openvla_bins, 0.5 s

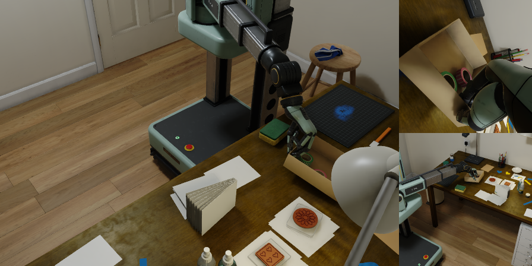R 279 57 1230, -33 89 30, 79 44 -43, 0, tips 15 39 124, 24 51 125, 5 52 125, -10 42 56. Camera 927, 0 -76 -65

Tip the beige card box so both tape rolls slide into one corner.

149 100 106 122 96 163 0 128 128 128 128 128 128 128 128 128 128 128 128
